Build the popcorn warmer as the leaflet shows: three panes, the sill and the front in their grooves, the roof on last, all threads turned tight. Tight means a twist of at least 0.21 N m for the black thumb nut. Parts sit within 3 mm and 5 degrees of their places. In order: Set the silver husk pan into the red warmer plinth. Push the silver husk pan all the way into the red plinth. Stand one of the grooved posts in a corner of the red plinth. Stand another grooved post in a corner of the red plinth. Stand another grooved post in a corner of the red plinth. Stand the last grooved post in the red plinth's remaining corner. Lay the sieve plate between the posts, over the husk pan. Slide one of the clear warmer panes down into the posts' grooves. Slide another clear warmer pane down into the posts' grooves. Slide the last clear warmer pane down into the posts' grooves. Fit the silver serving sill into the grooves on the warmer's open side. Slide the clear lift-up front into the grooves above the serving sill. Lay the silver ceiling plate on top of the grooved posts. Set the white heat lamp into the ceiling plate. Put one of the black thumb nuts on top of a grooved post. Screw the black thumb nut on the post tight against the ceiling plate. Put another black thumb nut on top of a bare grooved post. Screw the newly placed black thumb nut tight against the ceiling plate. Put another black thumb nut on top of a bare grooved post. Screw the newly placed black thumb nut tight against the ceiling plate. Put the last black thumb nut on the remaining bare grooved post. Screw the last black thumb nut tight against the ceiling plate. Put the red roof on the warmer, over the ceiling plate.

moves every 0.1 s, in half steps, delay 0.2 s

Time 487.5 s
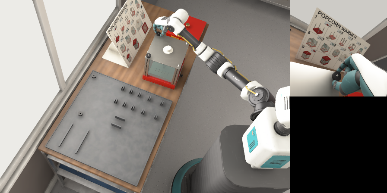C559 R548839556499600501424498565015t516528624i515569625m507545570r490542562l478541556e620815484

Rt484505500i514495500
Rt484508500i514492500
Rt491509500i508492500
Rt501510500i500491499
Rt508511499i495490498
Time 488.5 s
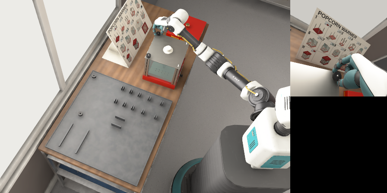C559 R548839556499600501424498565002t501536624i529561625m507545570r490542562l478541556e620815484

Rt511506498i494494497
Rt511506498i493493497
Rt511507497i494492497
Rt510508497i495492497
hold
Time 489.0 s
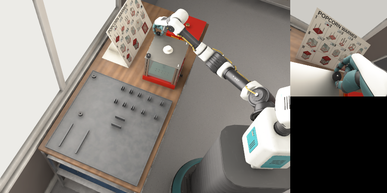C559 R548839556499600501424498565009t507532624i521565625m507545570r490542562l478541556e620815484

Rt504497500i499502500
Rt502495500i500505500
Rt500495500i502504500
Rt494498500i506501500
Rt488503500i511497500
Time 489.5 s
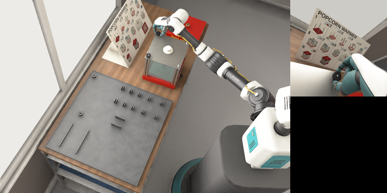C559 R548839556499600501424498565015t513528624i517569625m507545570r490542562l478541556e620815484

Rt486507500i513493500
Rt491508500i509492499
Rt498509500i502492499
Rt506510500i496491499
Rt509511499i494490498
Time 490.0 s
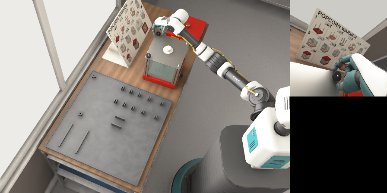C559 R548839556499600501424498565007t498532624i532563625m507545570r490542562l478541556e620815484

Rt509506500i495493498
Rt508505500
Ri496494498
Ri496494498
Rt508505499
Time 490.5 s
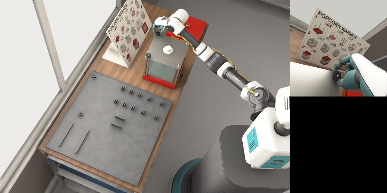C559 R548839556499600501424498565002t502536625i529560625m507545570r490542562l478541556e620815484

Ri496494498
Rt508506499
Rt508506499
Ri497493498
Rt505507498
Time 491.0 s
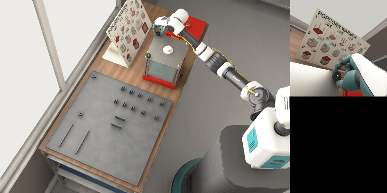C559 R548839556499600501424498565005t504534625i526562625m507545570r490542562l478541556e620815484

Rt501502499i500498498
Rt497497500i502503500
Rt498496500i503504500
Rt502495500i499505500
Rt507494500i493506500
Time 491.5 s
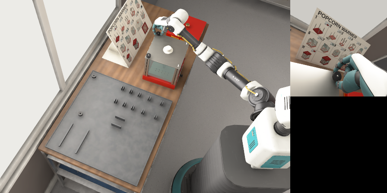C559 R548839556499600501424498565007t503532624i527564625m507545570r490542562l478541556e620815484

Rt511495500i489505500
Rt501500500i499500500
Rt500500501i500499500m500499501
Rt504498500i495499500m500498504r500498503l501499503
Rr500498504
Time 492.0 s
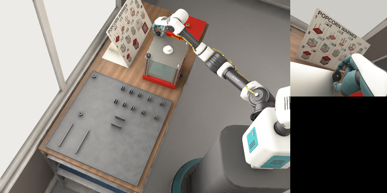C559 R548839556499600501424498565016t509527624i522570625m507545570r490542562l478541556e620815484

Rt506508500i494499500l501499503
Rt502506500i498496500
Ri500495500
Rt500500499i500495500
Rt501506498i501496499
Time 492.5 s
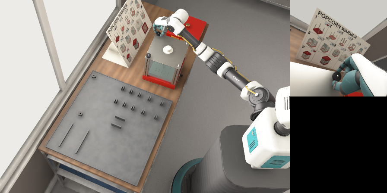C559 R548839556499600501424498565012t515529625i515568626m507543574r490540566l479539559e620815484

Rt501512497i501491498m500500498r500500497l500500498
Rt502518495i502487496m500500497
Ri502487496m500500497l500500497
Ri502486496m500500497r500500497
Rm500500497l501500498
Rt501515495m500500497r500500497l501501498
Rm500500497r500500497l501501498
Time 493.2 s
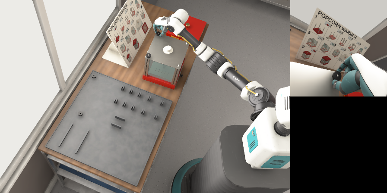C559 R548839556499600501424498565009t515531624i515567625m507543570r491540562l479540556e620815484

hold
Rt501515496m500500497r499500497l500500498
hold
Rm500500497r499501498l500500498
hold
hold
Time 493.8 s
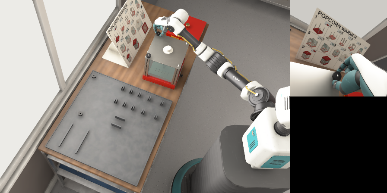C559 R548839556499600501424498565010t515531624i515567625m507543564r490541557l479541552e620815484

Rm500502499r500501499l500501499
hold
hold
Rr500502499
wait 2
Rt501513497i502488497m500500501r500499501l500500501
Rt500500499i500501500m500500502r500499502
Rt499495500i500505500m500500503l500499502
Rt495496500i504504500r500499502l501499502
Rt489500500i510500500m500500502r500499502
Rt485505500i514495500m500499502r500500502l501500502
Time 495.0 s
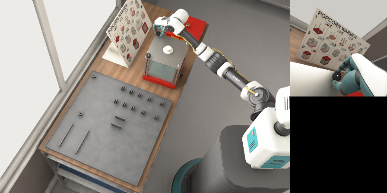C559 R548839556499600501424498565016t514527624i516570625m507545565r490542558l478541553e620815484

Rt487507500i513493500r500500502
Rt495509500i505492499m500500502
Rt505512499i497489498l500500501
Rt512516498i493485496r500500501
Rt514510499i494489497
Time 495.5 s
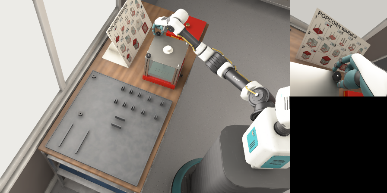C559 R548839556499600501424498565002t500536625i529561625m507545568r490541560l479541555e620815484

hold
Rt513509498i494489496m500500501
Rt513510497
Rt513511496i493489495l500500501
Rt514513496r500500501
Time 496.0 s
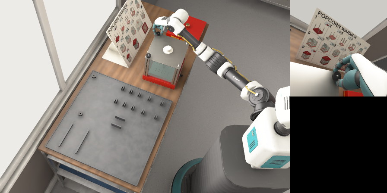C559 R548839556499600501424498565005t504534625i526562626m507545569r490541561l478541556e620815484

Rt514514496i494487495
Rt513515495i495486495
Rt512516495
Rt506500500i496501500
Rt505497500i498503500
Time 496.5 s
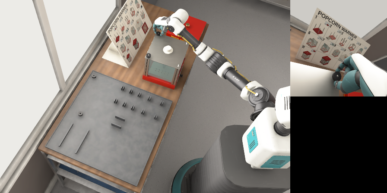C559 R548839556499600501424498565010t510531625i516566625m507545569r490541562l478541556e620815484

Rt505495500i499505500
Rt501497500i503503500
Rt493500500i508501500
Rt486504500i513496500
Rt485507500i514493500
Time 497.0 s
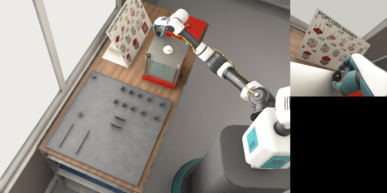C559 R548839556499600501424498565017t513527625i518571625m507545569r490541562l478541556e620815484

Rt491508499i508492499
Rt501511499i500490498
Rt510514499i494487497
Rt512515498i493486496
Rt513510499i494489497
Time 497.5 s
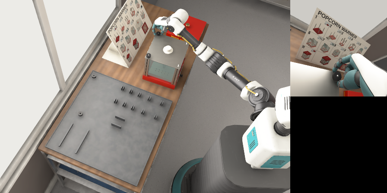C559 R548839556499600501424498565002t500536625i529561625m507545569r490541562l478541556e620815484

Rt513509498
Rt513510498i494489496
Rt513511497i493489495
Rt514512496i493488495
Rt514513495i494488495
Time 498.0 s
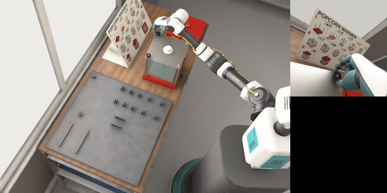C559 R548839556499600501424498565005t504534625i525563626m507545569r490541562l478541556e620815484

Rt514515495i495486495
hold
Rt511517495i498485496
Rt505499500i498502500
Rt504495500i499505500
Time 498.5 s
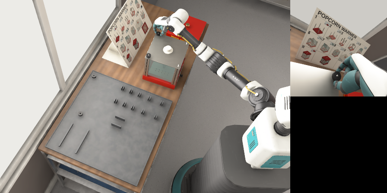C559 R548839556499600501424498565010t511531625i516566625m507545569r490541562l478541556e620815484

Rt501495500
Rt495498500i505502500
Rt489502500i511498500
Rt485506500i514494500
Rt488508500i511492500
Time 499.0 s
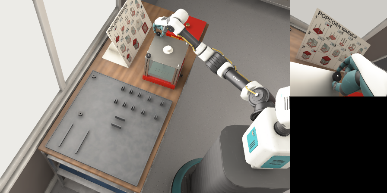C559 R548839556499600501424498565016t509527625i520571626m507545569r490541562l478541556e620815484

Rt497510499i504491499
Rt507513498i497488497
Rt512515498i493485496
Rt513510499i493488496
Rt513509499
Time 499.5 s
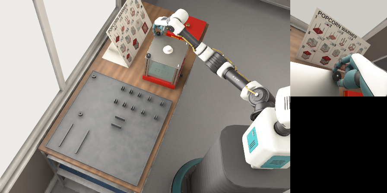C559 R548839556499600501424498565002t500537624i530561625m507545569r490541562l478541556e620815484

Rt514510499i494489496
Rt514511497i494488495
Rt514511496i493488495
Rt514512496i493487495
Rt514513496i494486495
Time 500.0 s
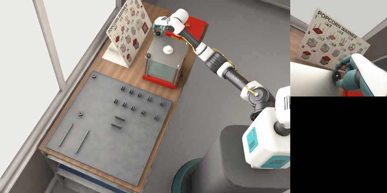C559 R548839556499600501424498565006t504534625i524565626m507545569r490541562l478541556e620815484

Rt513515495i496485495
hold
Rt504499500i497500500
Rt502496500i498503500
Rt502495500i499504500
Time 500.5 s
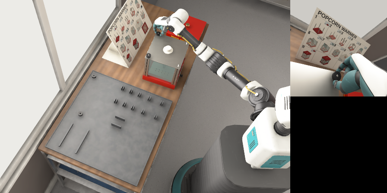C559 R548839556499600501424499565010t513531625i516567626m507545569r490541562l478541556e620815484

Rt498497499i503503499
Rt491500500i509500500
Rt486504500i514496500
Rt486507500i513493500
Rt493509500i507492499
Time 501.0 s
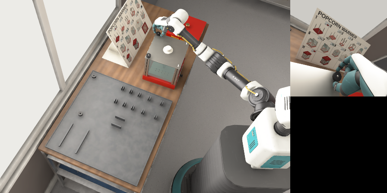C559 R548839556499600501424498565015t506528625i524570626m507545569r490541562l478541556e620815484

Rt503512499i499489498
Rt510515498i493486496
Rt512514498i493486496
Rt513509499i494490497
Ri494490497
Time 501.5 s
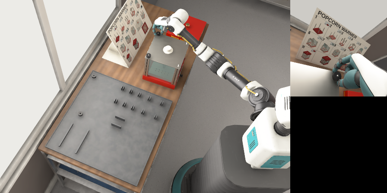C559 R548839556499600501424498565000t501537624i528561625m507545569r490541562l478541556e620815484

Rt514510498i494489496
Rt513511496i494489495
Rt513512496i494488495
Rt513513495i494487495
Ri495486495
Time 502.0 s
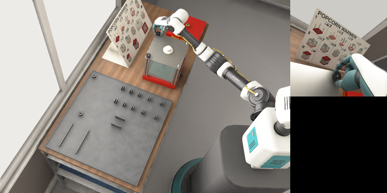C559 R548839556499600501424498565007t506533625i523564625m507545569r490541562l478541556e620815484

Rt512515495i496486496
hold
Rt505498500i497503500
Rt504495500i499505500
Rt501495500i501505500
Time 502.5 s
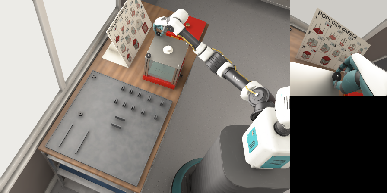C559 R548839556499600501424498565010t512531625i516567626m507545569r490541562l478541556e620815484

Rt495498500i507502500
Rt488503500i512497500
Rt485507500i514493500
Rt489508500i509492500
Rt499510499i502491498
